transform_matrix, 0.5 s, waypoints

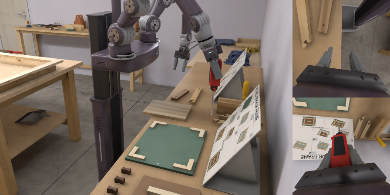R 526 -259 327, 39 10 -91, -26 97 0, 46. L 210 373 130, -11 -24 -96, -98 16 7, 54. Base. Camera 624 -1317 659, -33 86 -39, 93 36 0
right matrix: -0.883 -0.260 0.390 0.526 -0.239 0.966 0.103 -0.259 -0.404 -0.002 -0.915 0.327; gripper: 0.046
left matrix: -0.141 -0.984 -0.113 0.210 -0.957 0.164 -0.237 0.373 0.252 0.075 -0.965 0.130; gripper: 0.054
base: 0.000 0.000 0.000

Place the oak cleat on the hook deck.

right matrix: -0.883 -0.260 0.391 0.525 -0.239 0.966 0.103 -0.259 -0.404 -0.002 -0.915 0.328; gripper: 0.036
left matrix: -0.163 -0.977 -0.141 0.277 -0.741 0.215 -0.636 0.265 0.652 0.001 -0.758 0.056
